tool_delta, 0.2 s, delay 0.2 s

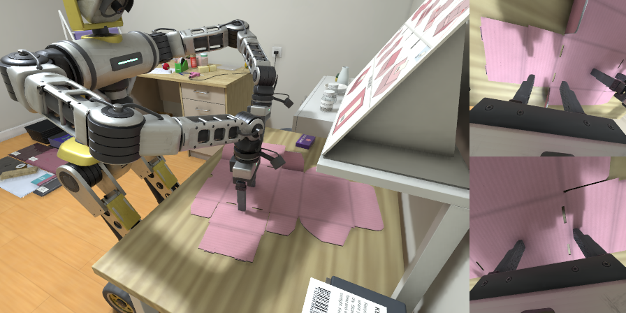R 30 458 545, 1 100 0, -30 0 -95, 96. L 76 397 750, -7 98 -20, -30 -21 -93, 51. Base. Camera 473, -1 52 85, 100 1 0

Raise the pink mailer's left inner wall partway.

R498499511500499500501 L517401516512500500500 B500500500
